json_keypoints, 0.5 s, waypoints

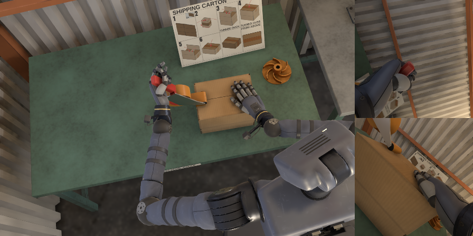R 527 3 130, 44 9 -89, 87 19 45, 30, tips 54 104 75, 26 143 97, 4 153 102, -18 145 97, -40 123 85. L 632 268 437, 47 -74 48, -87 -49 9, 0, tips 22 -71 100, 22 -75 127, 5 -32 80, -9 -28 77, -31 -88 110. Base. Camera -91 281 1674, 39 1 -92, -27 -95 -12
{"right": {"points": [473.9, -8.6, 237.6, 505.1, -1.9, 119.3, 548.5, 7.4, 141.7], "thumb": [54.3, 103.7, 74.6], "index": [26.0, 143.5, 96.7], "middle": [3.8, 153.4, 101.7], "ring": [-18.1, 145.1, 97.4], "little": [-39.9, 123.1, 85.2]}, "left": {"points": [575.7, 357.9, 379.8, 622.9, 263.6, 438.0, 640.3, 273.4, 436.2], "thumb": [21.5, -70.5, 100.2], "index": [22.0, -75.3, 127.0], "middle": [4.8, -31.8, 80.0], "ring": [-8.8, -27.5, 76.9], "little": [-30.8, -88.3, 109.7]}, "base": [0.0, 0.0, 0.000]}

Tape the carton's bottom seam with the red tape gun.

{"right": {"points": [468.1, -6.4, 271.2, 497.5, -0.3, 152.8, 537.8, 8.4, 172.0], "thumb": [55.0, 103.7, 74.8], "index": [27.0, 142.3, 98.8], "middle": [4.3, 147.5, 108.8], "ring": [-17.3, 144.2, 98.3], "little": [-39.9, 123.4, 85.6]}, "left": {"points": [574.9, 342.8, 386.1, 621.7, 245.7, 439.8, 639.1, 255.5, 438.6], "thumb": [23.1, -86.3, 83.7], "index": [21.0, -61.5, 126.2], "middle": [5.7, -30.1, 74.8], "ring": [-8.6, -25.2, 73.8], "little": [-31.3, -89.2, 109.7]}}
